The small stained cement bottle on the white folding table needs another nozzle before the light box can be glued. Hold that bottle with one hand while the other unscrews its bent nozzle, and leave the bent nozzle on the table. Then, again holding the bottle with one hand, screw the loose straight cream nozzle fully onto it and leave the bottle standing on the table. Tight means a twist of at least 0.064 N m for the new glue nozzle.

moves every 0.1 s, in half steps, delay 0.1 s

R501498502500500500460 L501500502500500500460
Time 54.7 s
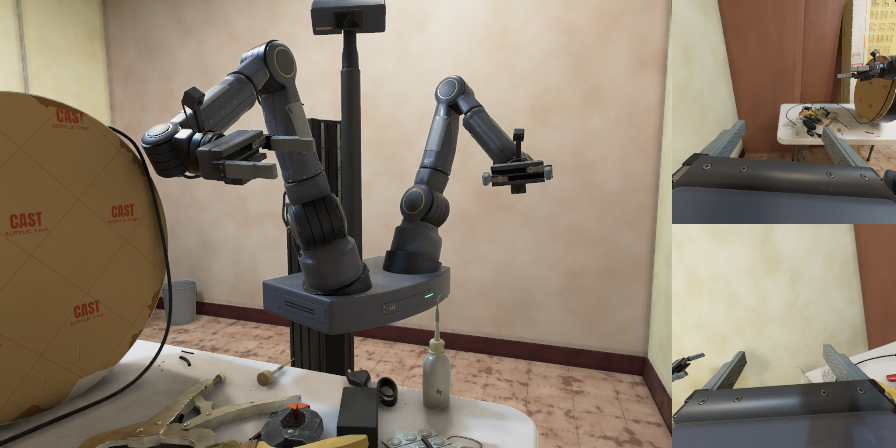C506 R487489416592507461461532414110e467441494 L593499489462507408408510538110e587442593

R503500501501498502460 L499502498500500500460
R504504500500496504460 L494504492500502500460
R510510497501492511500 L489510481502504499500
R518516496501490517460 L484516472504506498460
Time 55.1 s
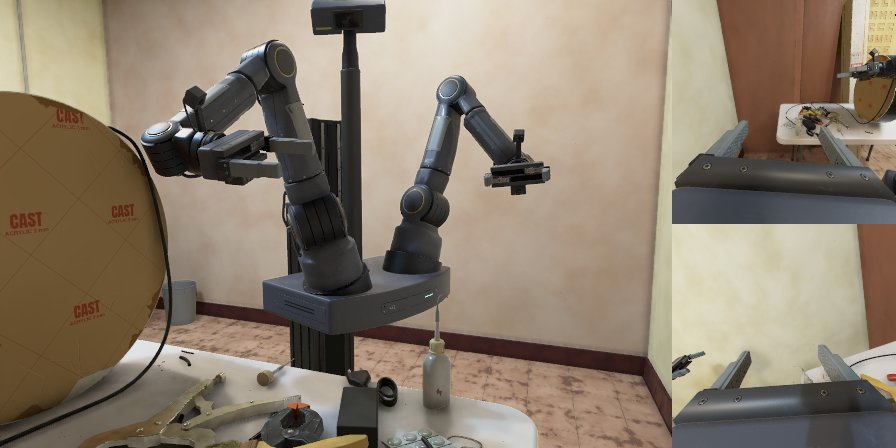C506 R487489416593509463462531413088e467441494 L593500487461507408409510539094e588442592

R525522492502486523460 L477522462506510499467
R529524491504482527469 L472528451506512499500
R531526490503478530500 L467532440508512498500
R531528490500478529500 L465536437508512498500
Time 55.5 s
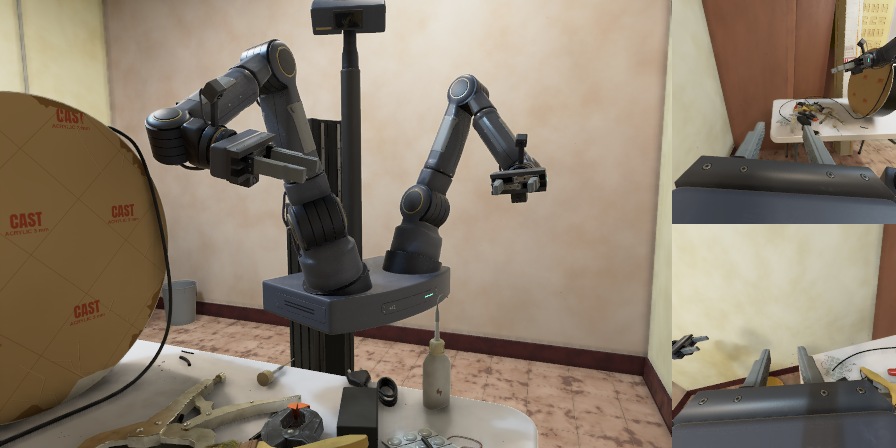C506 R493494414593526475468527409035e467441492 L588506478455512412412508546054e594443584

R531528492499478529500 L464536438508514498500
R531526492499478529500 L464536439507514497500
R530526492499480529500 L465534441507514497500
R530526492499478529500 L466536439507512497500
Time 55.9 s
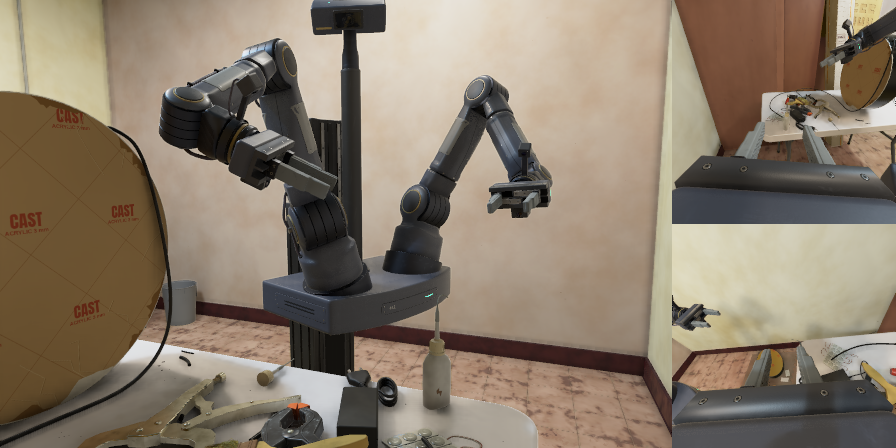C506 R500500411588547490478520405035e468442487 L580514464446518418417507556054e602447568

R531526492496478529500 L466534439507512497500
R531526492496476529500 L464534438507514497500
R530526492494478529500 L464534439507514497500
R530526492493478528500 L466536439507512497500
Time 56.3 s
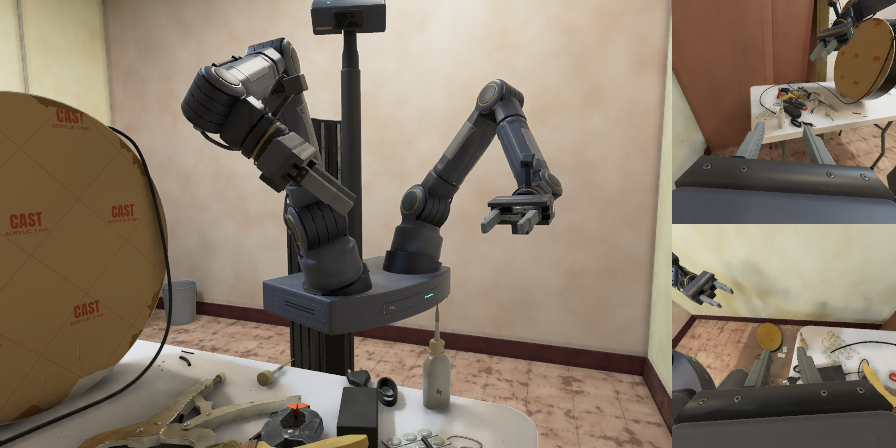C506 R506507409576564502491514401035e470443482 L572521450438524425424505564054e606453552

R531526492493476528500 L465536437507512497500
R531526490491476528500 L466534439506512495500
R531526492491476528500 L466534439506514495500
R531526494491476527500 L466534439506514495500
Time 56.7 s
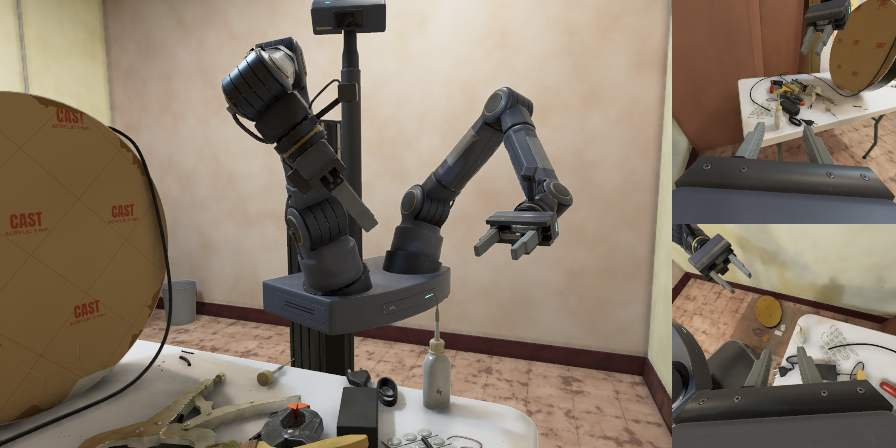C506 R513513407560580510506508401035e474444477 L565530436432530433431504572054e605460536

R531526492491476527500 L464534439506512495500
R531526492489476528500 L465534441506512495500
R531526492488476526500 L467534440506512495500
R531526494488476526500 L465536441506512495500
